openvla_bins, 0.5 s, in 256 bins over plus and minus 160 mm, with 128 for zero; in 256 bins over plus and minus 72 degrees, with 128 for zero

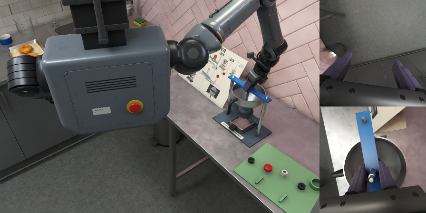R 428 -94 1453, -17 53 83, 82 -40 42, 30. L -436 -165 1618, 3 75 66, -99 13 -10, 94. Base. Camera 1159, -3 -75 -66

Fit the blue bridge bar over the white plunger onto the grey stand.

128 128 128 128 128 128 124 128 128 128 128 128 128 255 128 128 128
